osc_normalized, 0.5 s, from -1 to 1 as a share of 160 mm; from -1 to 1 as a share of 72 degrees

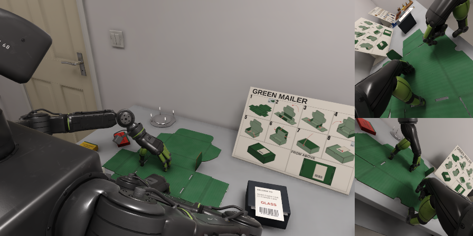R 373 -37 832, 20 -1 -98, 98 -5 20, 28, tips 16 17 107, 16 77 108, 6 44 75, -10 40 66, -21 39 60. L 508 52 836, 2 0 -100, -17 98 -1, 85, tips 15 3 125, 21 -97 125, 4 -96 125, -12 -98 122, -28 -98 105. Base. Camera -121 -380 1488, 77 40 -50, 45 -89 -1

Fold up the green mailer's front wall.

[0.019, 0.000, -0.064, 0.000, 0.000, 0.000, 0.41, 0.000, 0.000, 0.000, 0.000, 0.000, 0.000, 0.000, 0.000, 0.000, 0.000, 0.000, 0.000, 0.000, 0.000, 0.000, 0.000, 0.000, 0.000, 0.000, 0.000, 0.000, -0.86, 0.000, 0.000, 0.000, 0.000, 0.000, 0.000, 0.000, 0.000, 0.000, 0.000, 0.000, 0.000, 0.000, 0.000, 0.000, 0.000, 0.000, 0.000]
